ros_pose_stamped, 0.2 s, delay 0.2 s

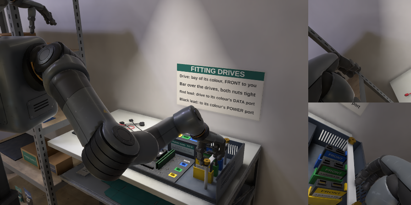R 330 -589 129, 4 -3 -100, 73 -68 5, 53, tips 17 8 123, 26 78 125, 6 77 124, -13 40 66. L 484 189 591, 26 0 -97, -95 20 -26, 96, tips 17 13 122, 29 -106 123, 6 -107 125, -18 -107 121. Base. Camera -484 -655 636, 89 30 -34, 31 -95 -3
right_pose: {position: {x: 0.3300, y: -0.5889, z: 0.1294}, orientation: {x: 0.918, y: 0.396, z: 0.011, w: 0.022}}
right_gripper: {position: 0.0527}
right_thumb: {thumb_x: 0.0170, thumb_y: 0.0082, thumb_z: 0.1230}
right_index: {index_x: 0.0263, index_y: 0.0776, index_z: 0.1249}
right_middle: {middle_x: 0.0056, middle_y: 0.0773, middle_z: 0.1244}
right_ring: {ring_x: -0.0131, ring_y: 0.0403, ring_z: 0.0657}
left_pose: {position: {x: 0.4836, y: 0.1887, z: 0.5912}, orientation: {x: -0.627, y: 0.768, z: -0.084, w: 0.102}}
left_gripper: {position: 0.0960}
left_thumb: {thumb_x: 0.0170, thumb_y: 0.0127, thumb_z: 0.1219}
left_index: {index_x: 0.0291, index_y: -0.1060, index_z: 0.1235}
left_middle: {middle_x: 0.0056, middle_y: -0.1069, middle_z: 0.1246}
left_ring: {ring_x: -0.0180, ring_y: -0.1070, ring_z: 0.1210}
base: {forward: 0.0000, left: 0.0000, turn_left: 0.000}

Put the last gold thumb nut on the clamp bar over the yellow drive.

right_pose: {position: {x: 0.3068, y: -0.5772, z: 0.1284}, orientation: {x: 0.918, y: 0.396, z: 0.011, w: 0.022}}
right_gripper: {position: 0.0466}
right_thumb: {thumb_x: 0.0171, thumb_y: 0.0150, thumb_z: 0.1240}
right_index: {index_x: 0.0265, index_y: 0.0775, index_z: 0.1249}
right_middle: {middle_x: 0.0056, middle_y: 0.0774, middle_z: 0.1243}
right_ring: {ring_x: -0.0132, ring_y: 0.0405, ring_z: 0.0668}
left_pose: {position: {x: 0.4855, y: 0.1864, z: 0.5905}, orientation: {x: -0.627, y: 0.768, z: -0.083, w: 0.102}}
base: {forward: 0.0001, left: 0.0000, turn_left: 0.002}
